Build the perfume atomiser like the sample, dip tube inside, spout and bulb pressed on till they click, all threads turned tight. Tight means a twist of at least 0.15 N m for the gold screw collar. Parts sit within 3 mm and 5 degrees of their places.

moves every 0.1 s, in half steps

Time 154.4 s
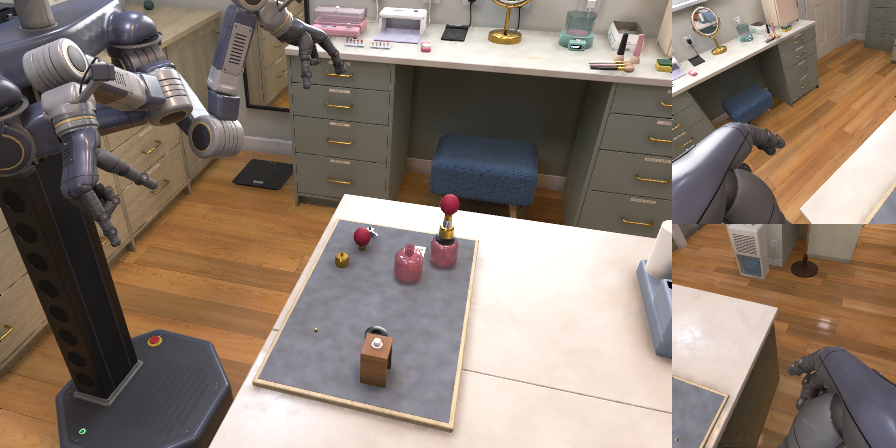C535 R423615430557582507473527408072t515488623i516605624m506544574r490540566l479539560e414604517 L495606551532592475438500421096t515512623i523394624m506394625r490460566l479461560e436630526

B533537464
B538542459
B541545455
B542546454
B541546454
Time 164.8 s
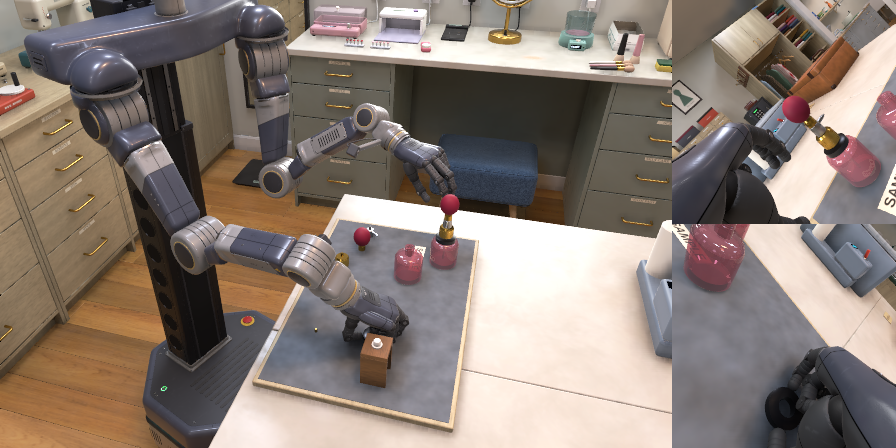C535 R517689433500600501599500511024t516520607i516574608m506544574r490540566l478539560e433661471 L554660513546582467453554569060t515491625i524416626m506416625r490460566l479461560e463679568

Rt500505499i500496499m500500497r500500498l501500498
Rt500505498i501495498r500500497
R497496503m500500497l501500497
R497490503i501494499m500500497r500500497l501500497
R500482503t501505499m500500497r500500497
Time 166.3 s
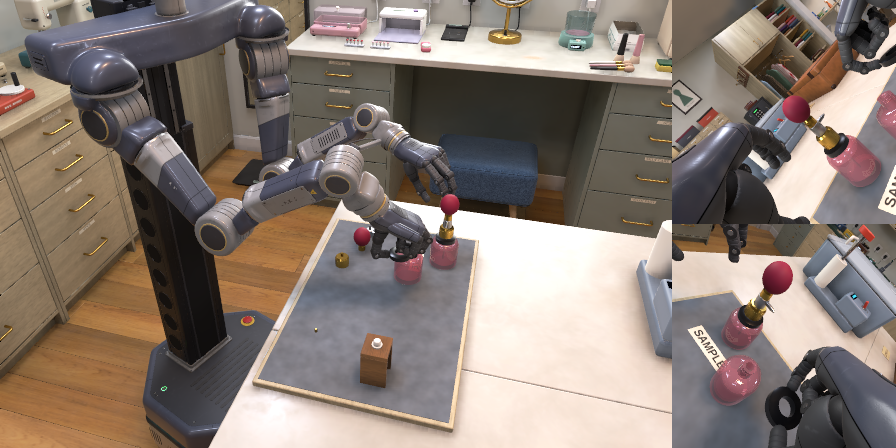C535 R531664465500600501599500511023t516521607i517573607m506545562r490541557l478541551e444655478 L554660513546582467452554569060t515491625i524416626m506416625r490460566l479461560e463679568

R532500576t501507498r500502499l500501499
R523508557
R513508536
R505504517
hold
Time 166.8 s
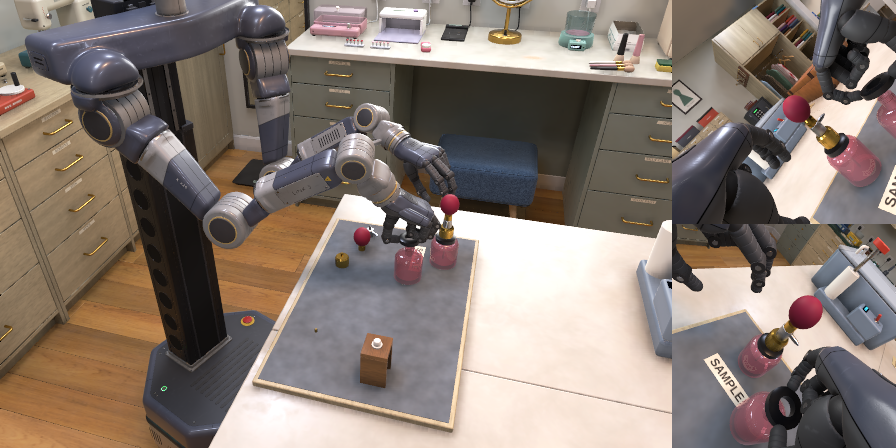C535 R536665476500600501599500511023t516521607i517573607m506545562r490543556l478542550e446655483 L554660513546582467452554569060t515491625i524416626m506416625r490460566l479461560e463679568

hold
R499504498
R500510500
R500510500
R498510501
R498508501
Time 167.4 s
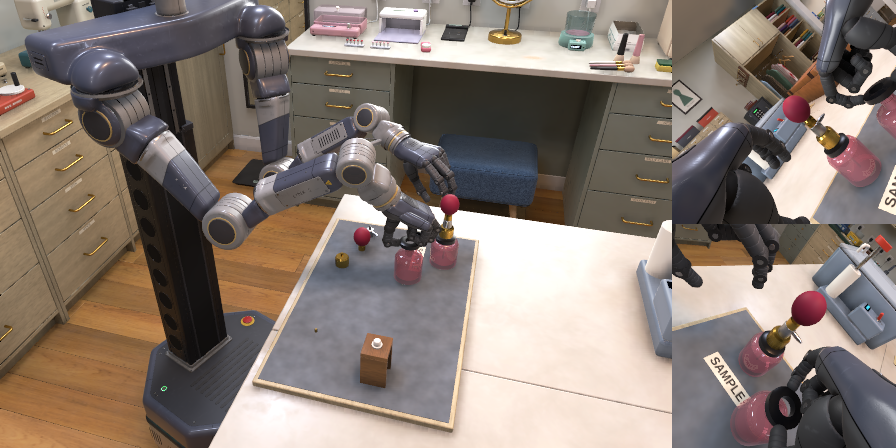C535 R536668476500600501599500511023t516521607i517573607m506545562r490543556l478542550e446656483 L554660513546582467452554569060t515491625i524416626m506416625r490460566l479461560e463679568

R500504500
R497500500
R496500501
R496500501
R496500498
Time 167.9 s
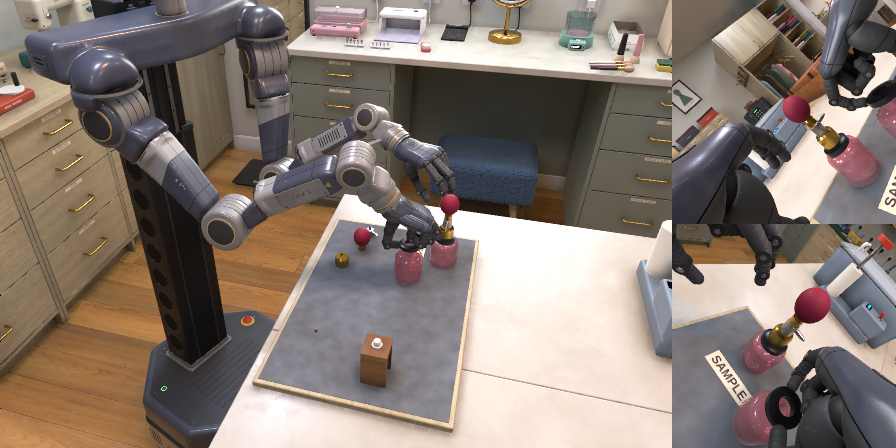C535 R536669476500600501599500511023t516521607i517573607m506545562r490543556l478542550e445656483 L554660513546582467452554569060t515491625i524416626m506416625r490460566l479461560e463679568

hold
R499500498
R500500500
R500500503
R498502501
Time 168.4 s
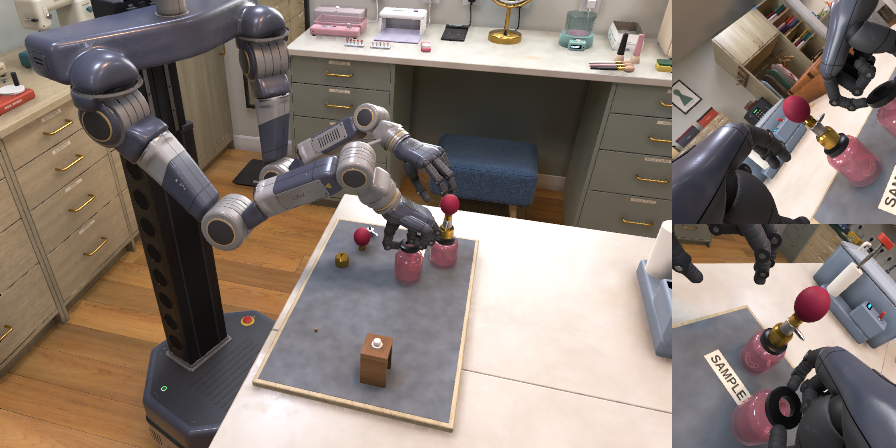C535 R536669476500600501599500511023t517521607i517573607m506545562r490543556l478542550e445656483 L554660513546582467452554569060t515491625i524416626m506416625r490460566l479461560e463679568

R496506501
hold
hold
hold
R497502500
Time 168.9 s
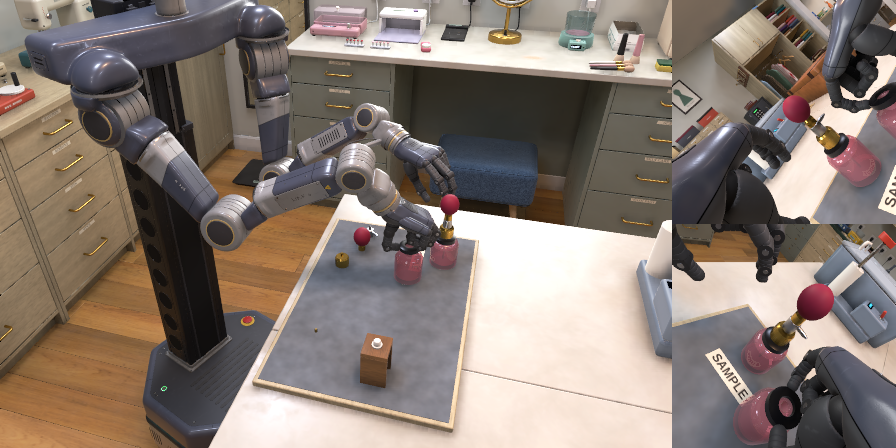C535 R536670476500600501599500511023t517521607i517573607m506545562r490543556l478542550e445657484 L554660513546582467452554569060t515491625i524416626m506416625r490460566l479461560e463679568

R497504500
R497508500
R498512501
R498510501
R498504501t501505499i500495499
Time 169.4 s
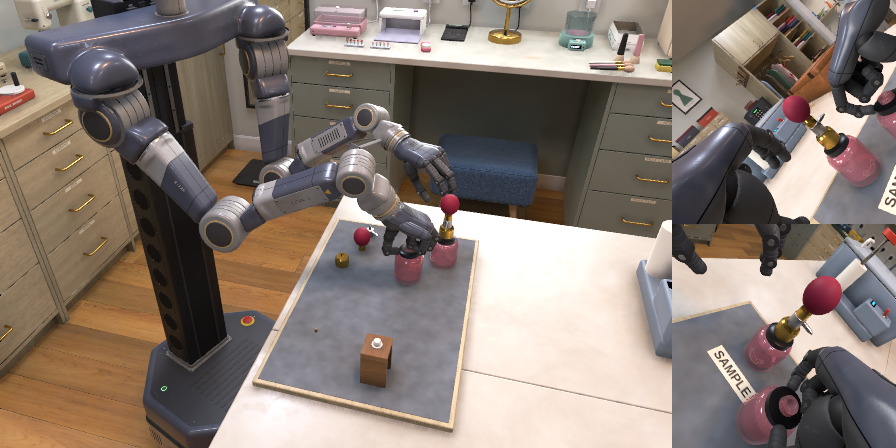C535 R536673476500600501599500511023t517521607i517573607m506545562r490543556l478542550e444658484 L554660513546582467452554569060t515491625i524416626m506416625r490460566l479461560e463679568

Rt500502500i500498500
R497500500t500499500i500501500
Rt499498500i500502500
Rt498497500i500503500
Rt498496500i500504500
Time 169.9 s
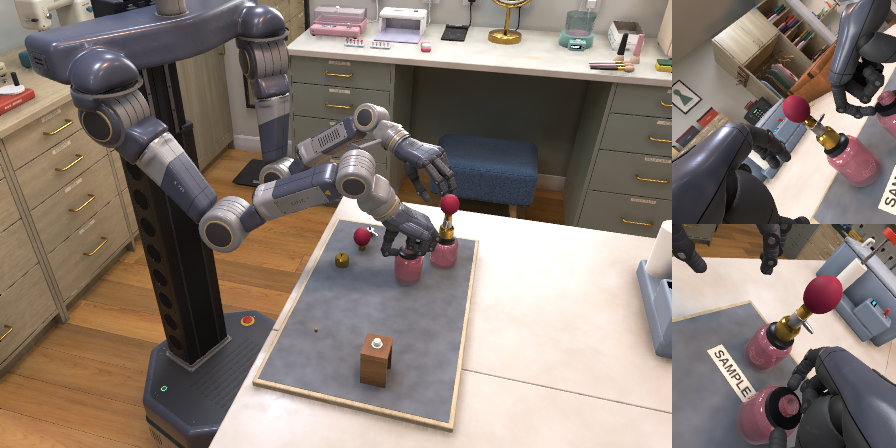C535 R536673476500600501599500511027t515518607i517576608m506545562r490543556l478542550e444658484 L554660513546582467452554569060t515491625i524416626m506416625r490460566l479461560e463679568

Rt500496501i499504501m500499505r500498504l500498504
Rm500499506r500499504l500499503
Rm500501507r500498507l501498506
Rt500499501m500500506l501499502
Rm500500505r500500503l500500502
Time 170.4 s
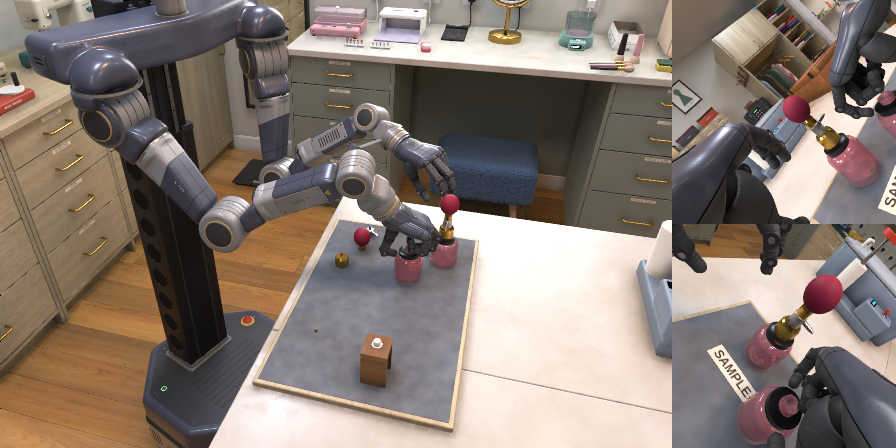C535 R536673476500600501599500511032t516515608i516579609m506545570r490541563l478540556e444658484 L554660513546582467452554569060t515491625i524416626m506416625r490460566l479461560e463679568

Rm500499504r500500502l500500502
Rr500500502
hold
R498496501r500500502l500500502
R498490501
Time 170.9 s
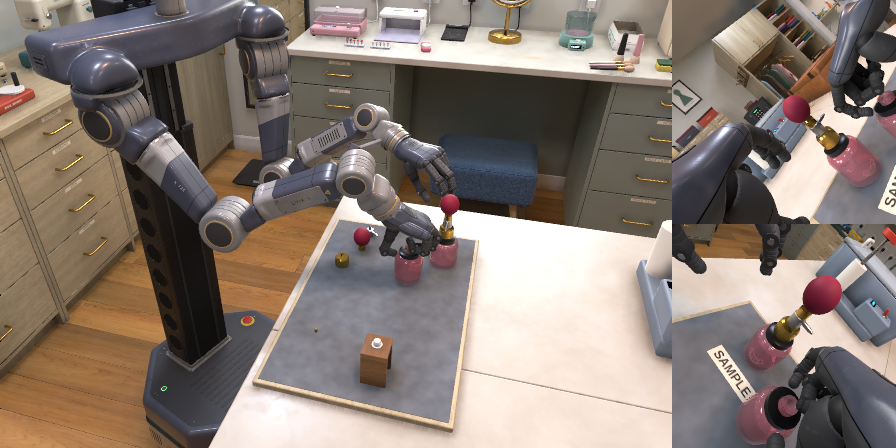C535 R536673476500600501599500511032t516514608i516579609m506544574r490541566l478540559e444658484 L554660513546582467452554569060t515491625i524416626m506416625r490460566l479461560e463679568

R497482500l501500501
R497466500
R497452500
R498454501
R498466501
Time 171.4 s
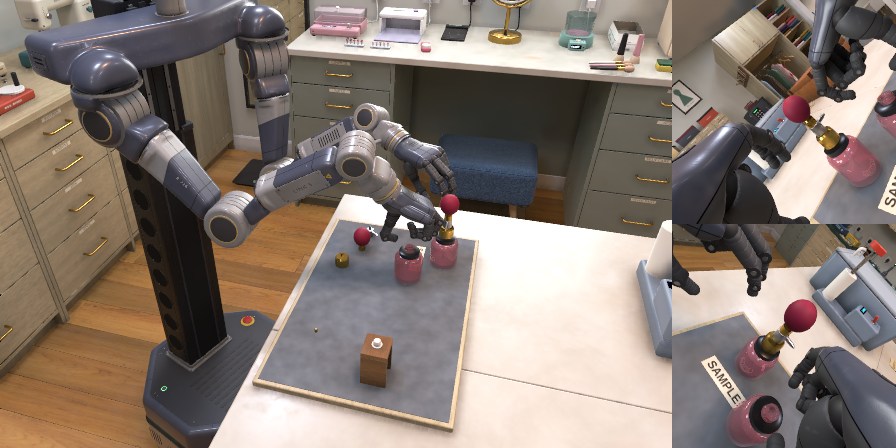C535 R536663476500600501599500511032t516514608i516579609m506544574r490541566l479540559e447654483 L554660513546582467452555569060t515491625i524416626m506416625r490460566l479461560e463679568

R498484501
R497494500
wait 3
Rt500499503i499503505
Rt502492511i498511513
Rt503483515i499520515
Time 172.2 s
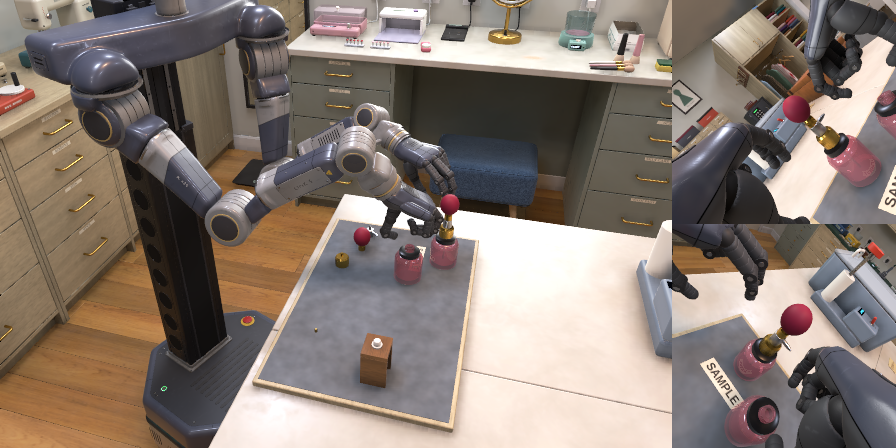C535 R536662476500600501599500511037t516512613i514584615m506544574r490541566l479540559e448653482 L554660513546582467452554569060t515491625i524416626m506416625r490460566l479461560e463679568

Rt498479511i501519509
Rt499483504i502513502
Rt498490499i501506499
hold
hold
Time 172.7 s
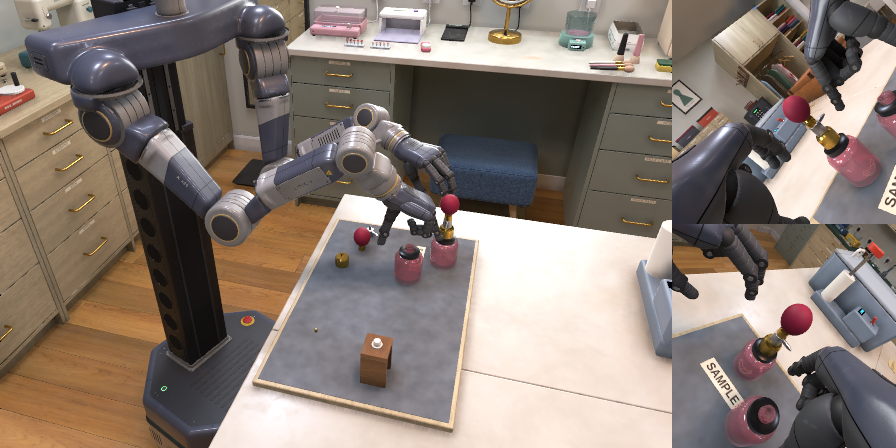C535 R536662476500600501599500511070t515489623i515604624m506544574r490541566l479540559e448653482 L554660513546582467452554569060t515491625i524416626m506416625r490460566l479461560e463679568

hold
hold
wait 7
R492496488494496500500t500515502i500492501
R486494469490494498500t500518502i500488501
R478492442483490496500t500516501i500489500
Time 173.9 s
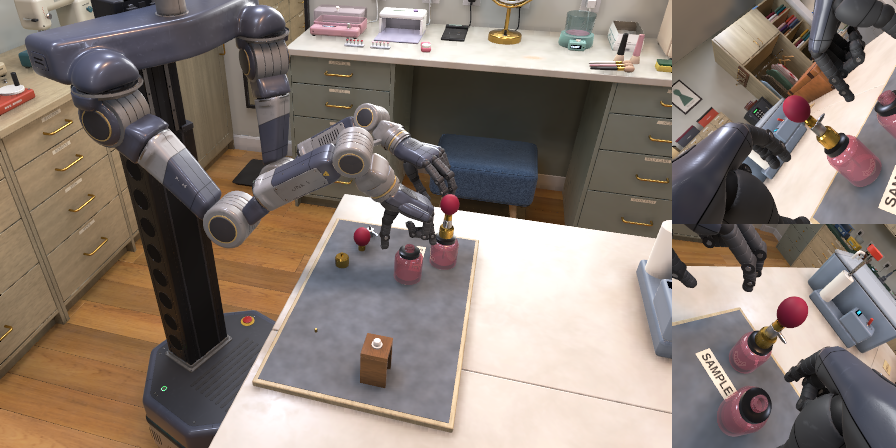C535 R535661471501600495599500514051t515502625i515593627m506544574r490541566l479540559e447653481 L554660513546582467452555569060t515491625i524416626m506416625r490460566l479461560e463679568

R470490420478486496500t500512500
R465488408475482496500t500512500i500492499
R462488405473482494500t500514500i500488500
R461488404472482493500t500512500i500487500
R462488403472482493500t500509500i500488500
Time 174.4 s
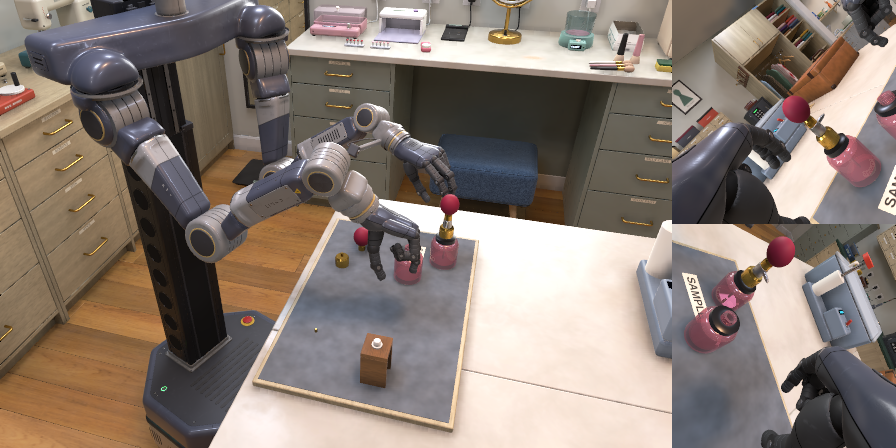C535 R525658444510595471595500531025t515520625i515578625m506544574r490541566l479540559e441654471 L554660513546582467453554569060t515491625i524416626m506416625r490460566l479461560e463679568

R462490403472482490500t500503500i500492500
R462490405472482490500t500502499r500500499
R462490405475482490500t500501500i500497500r500499500
R465490411477484489500t500501500
R473492430481488490500t500505499i500493499m500500499r500500499l500500499
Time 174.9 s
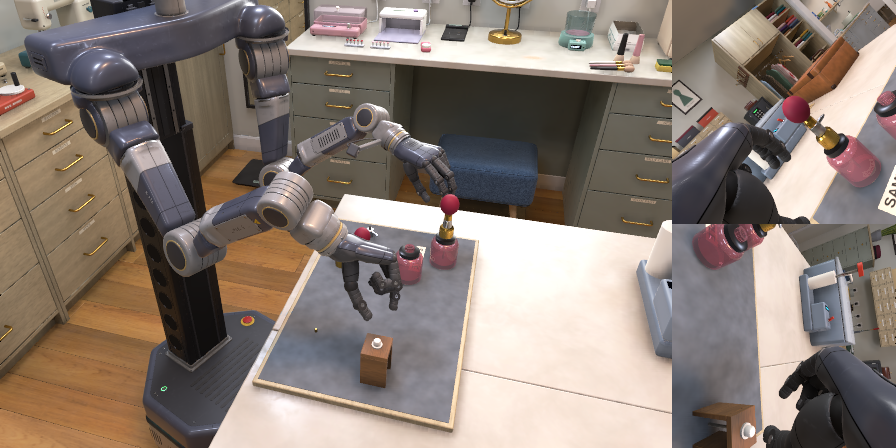C535 R516655417525584453589500546019t515524624i515571625m506544574r490540566l479540559e432656462 L554660513546582467453554569060t515491625i524416626m506416625r490460566l479461560e463679568

R482494455486490493500t500501500i500499500m500500501r500501500l500499500
R491494478t500505499i500495499m500500499r500500499
R495498494t500499500i500501500m500500501r500500501l500500501
R498498501t500502500i500497500m500500499r500500499
Rt500505499i500493499m500500498r500500498l500501498
Rt501509498i501490498m500500497r500500497l501500497
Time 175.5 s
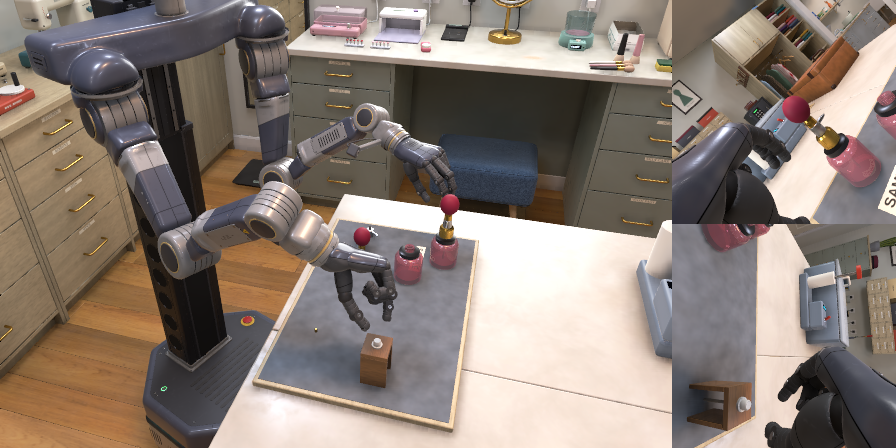C535 R515655412528582450587500549011t515528624i516565625m506543573r490540565l479539559e430655460 L554660513546582467453554569060t515491625i524416626m506416625r490460566l479461560e463679568

Rt500497501i500503501m500500502r500500501l500500501
R498498504i499507501m500500502l500500502
R500498506l500500502
Rm500500501
hold
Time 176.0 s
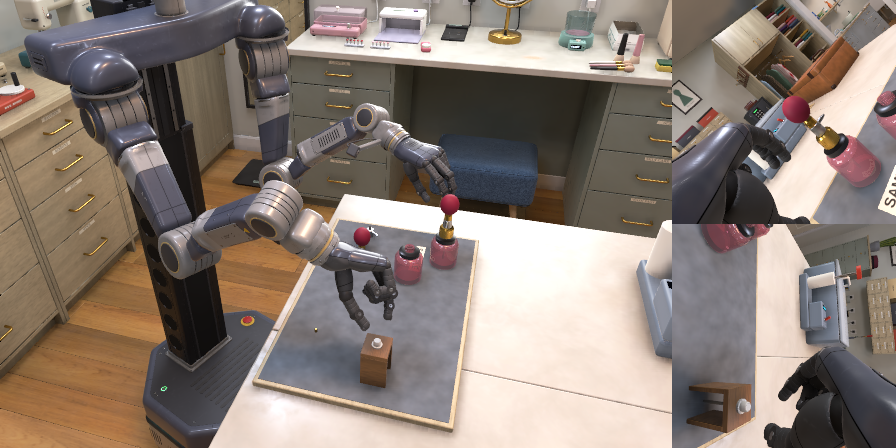C535 R515655413528582450587500549016t515525625i515568625m506543574r490540566l479539560e430656460 L554660513546582467453554569060t515491625i524416626m506416625r490460566l479461560e463679568

hold
hold
R497506500t500503499i500499500
R497516500t500508498i501495499m500500498r500500499l500500499
R498530501t500502500i501500500m500501500r499500500l500499500
R498538501t500504499i500497499m500500499r500500499l500500499
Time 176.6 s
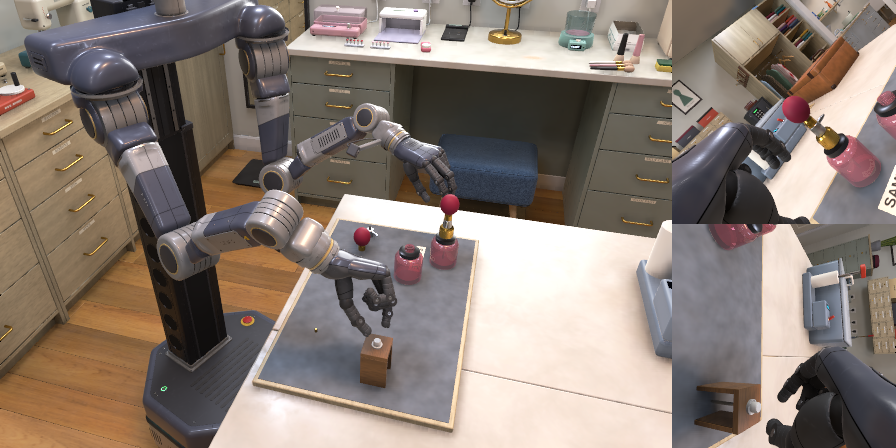C535 R515660413528582450587500549010t515530624i516566625m506544574r490540566l478539559e429657461 L554660513546582467453554569060t515491625i524416626m506416625r490460566l479461560e463679568

R498538501t500507499i500494499m500500497r500500497l501500497
R498530501t501509498i501491498
R498520501t501507498m500500497r500500497
R498510501t500493502i499505502m500500502r500500502l500500502
Rt499490502i498507502r500500502
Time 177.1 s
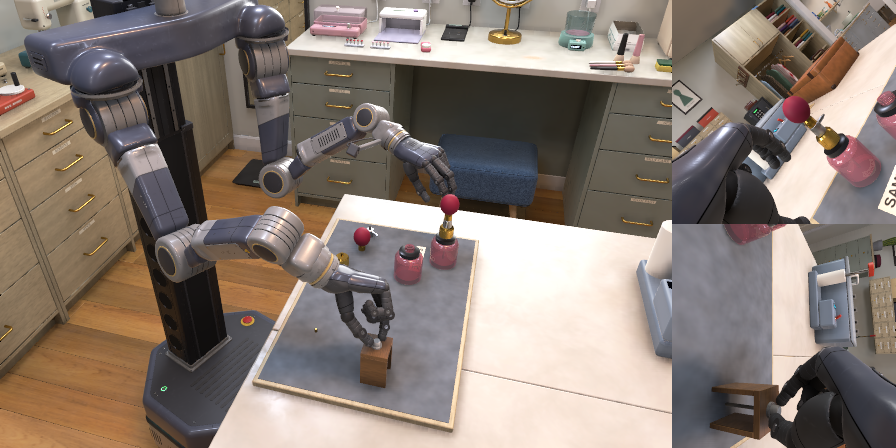C535 R515666412528582450587500549005t516533623i516562625m507543571r490540564l479539558e427660463 L554660513546582467453555569060t515491625i524416626m506416625r490460566l479461560e463679568

Rt499490502i498507502
Rt499496501i499502501m500500502r500500502l500500501
Rt500506500i500495500l500500501
Ri501493500
Ri501493500
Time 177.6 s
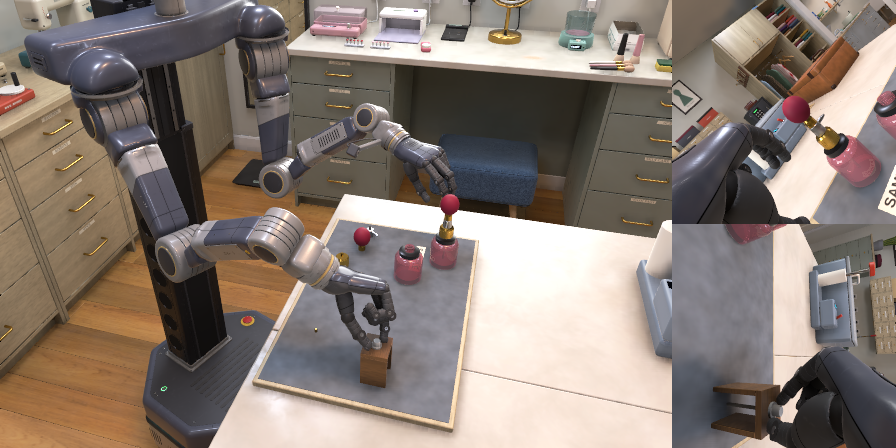C535 R515666412528582450587500549004t515533624i515561626m507543574r490540566l479539559e427660463 L554660513546582467453554569060t515491625i524416626m506416625r490460566l479461560e463679568

Rt500505500i501494500
Ri500498499
Rt500504500i500499499
Rt500503499i501493498r500500499
Rt501507497i502488497m500500497r500500497l500500498
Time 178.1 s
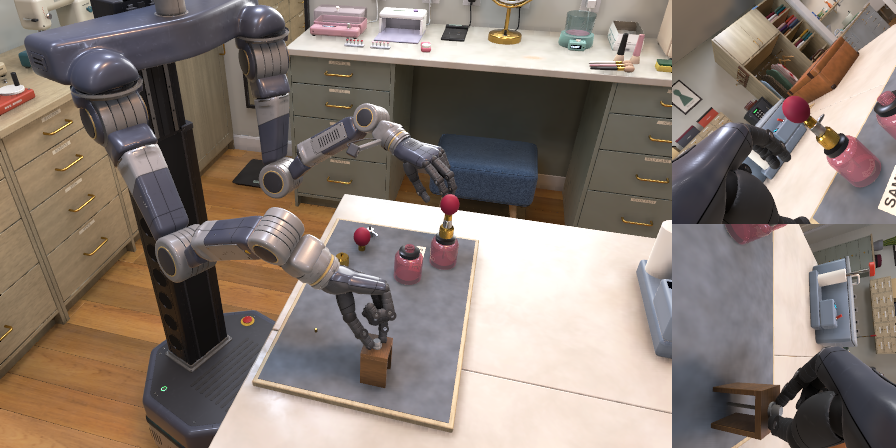C535 R515666412528582450587500549001t515535625i516559626m507543574r490540566l479539559e427660463 L554660513546582467453554569060t515491625i524416626m506416625r490460566l479461560e463679568

Rt501504498i502490498l501500497
Rt501503499i501493498m500500497r500500497
R496494501t501504499m500500497r500500497l501501497
R496484501m500500497
R497466500m500500497r500501498
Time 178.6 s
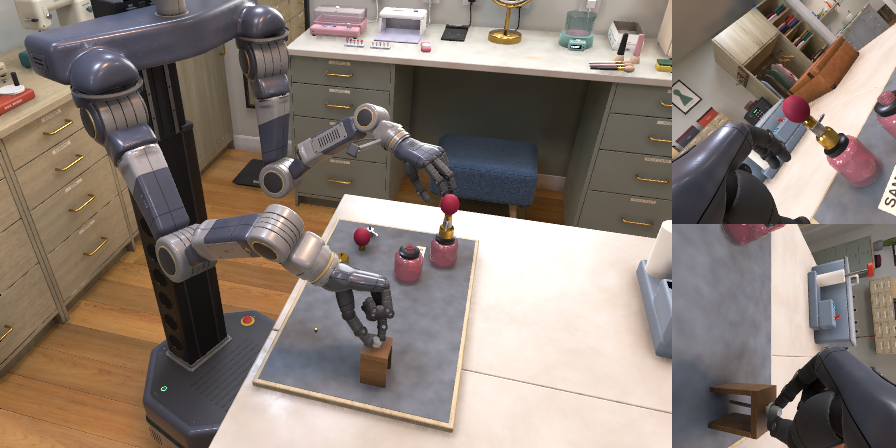C535 R515664412528582450587500549001t516534624i516558626m507543569r490540561l479540555e428660463 L554660513546582467452554569060t515491625i524416626m506416625r490460566l479461560e463679568

R498446501l500501499
R500432503r500501499
R498430504
R502436514
R509448532
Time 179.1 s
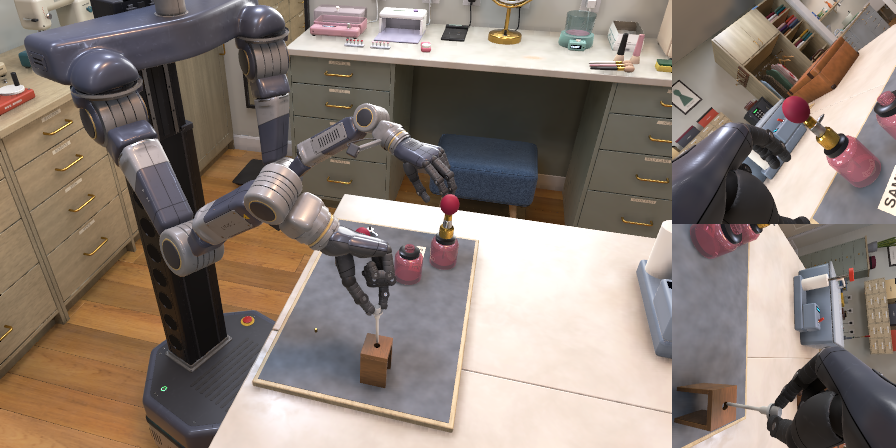C535 R516647414528582450587500549001t516534624i516557626m507543568r490541560l479541554e432653458 L554660513546582467453554569060t515491625i524416626m506416625r490460566l479461560e463679568

R516466555
R520482578
R527492594
R529494597
R529496597
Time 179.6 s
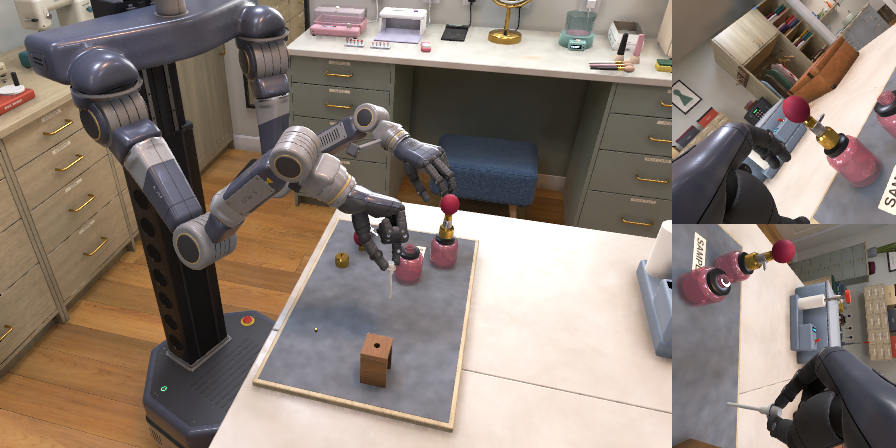C535 R523643437528582450587500549001t516534624i516557626m507543568r490541560l479541554e437654464 L554660513546582467452554569060t515491625i524416626m506416625r490460566l479461560e463679568

R528496595
R526494597
R528496598
R529496597
R528496595
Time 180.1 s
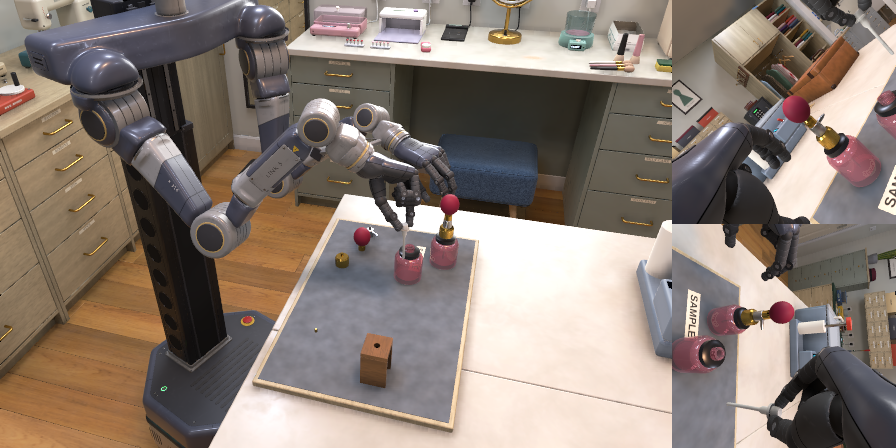C535 R531642464528582450587500549001t516534624i516557626m507543568r490541560l479541554e443654474 L554660513546582467452554569060t515491625i524416626m506416625r490460566l479461560e463679568

R524500585
R520508568
R511512543t499506498i501495499
R502514520
R498510504
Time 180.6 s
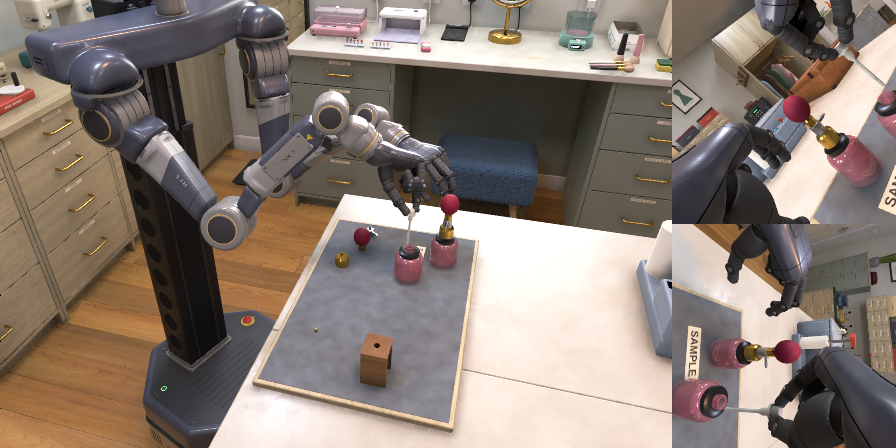C535 R535645477528582450587500549001t514535624i516558626m507543568r490541560l479541554e446654480 L554660513546582467452554569060t515491625i524416626m506416625r490460566l479461560e463679568

hold
R497500500
Rt502504499m500501499
hold
hold
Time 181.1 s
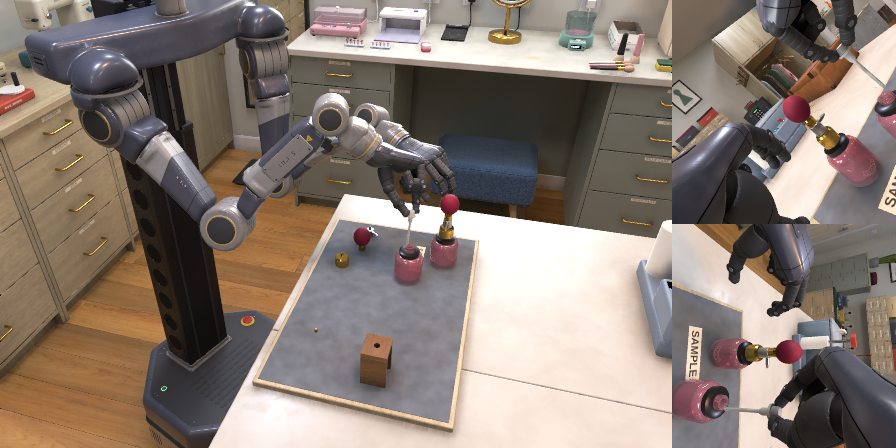C535 R535645477528582450587500549002t515535624i516558626m507544567r490541560l479541554e445655480 L554660513546582467452555569060t515491625i524416626m506416625r490460566l479461560e463679568

hold
R496498498
hold
hold
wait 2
R498500501502500496500
